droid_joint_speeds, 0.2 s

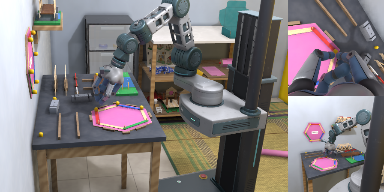R joints 77 -97 14 112 12 32 108, 544 -67 841, 40 -4 -91, -11 -99 0, 18, tips 0 -18 157, 13 0 158, 0 20 157, 24 0 98. Torso joints 461. Camera 903 1321 1442, -34 -86 -38, -93 35 4

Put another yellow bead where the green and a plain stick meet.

[-0.06, 0.49, 0.09, -0.38, -0.11, 0.27, -0.26, 0.88, 0.000, 0.000, 0.000, 0.027, 0.000, 0.001, 0.000, 0.000, 0.000, 0.000, 0.000, 0.000, 0.001]
